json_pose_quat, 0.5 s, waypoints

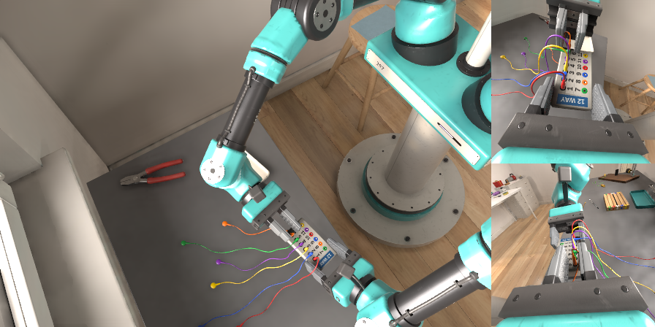R 690 160 129, -22 95 -21, 98 22 -1, 20. L 656 234 84, 21 -94 -27, -98 -22 0, 60. Camera 861 405 1016, -17 -44 -88, -85 51 -9
{"right": {"position": [0.690, 0.160, 0.129], "rotation": [0.494, -0.487, -0.606, -0.390], "gripper": 0.020}, "left": {"position": [0.656, 0.234, 0.084], "rotation": [0.379, 0.623, -0.498, 0.469], "gripper": 0.060}}

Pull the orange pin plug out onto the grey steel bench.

{"right": {"position": [0.690, 0.163, 0.127], "rotation": [0.494, -0.489, -0.605, -0.388]}, "left": {"position": [0.656, 0.234, 0.085], "rotation": [0.379, 0.623, -0.498, 0.470], "gripper": 0.050}}
